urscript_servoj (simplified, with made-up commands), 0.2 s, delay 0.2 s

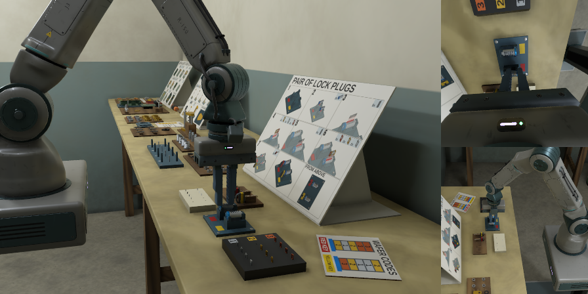R joints -2 27 -32 123 25 36 42, 435 -169 50, 0 1 -100, -100 -1 0, 12. Torso joints 502. Camera 205 -948 331, 27 94 -22, 96 -27 0
servoj([-0.0425, 0.4760, -0.5591, 2.1441, 0.4344, 0.6368, 0.7405])
rq_move(226)
set_torso([0.502])

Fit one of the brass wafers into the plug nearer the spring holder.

servoj([-0.0494, 0.4635, -0.5693, 2.1417, 0.4223, 0.6501, 0.7486])
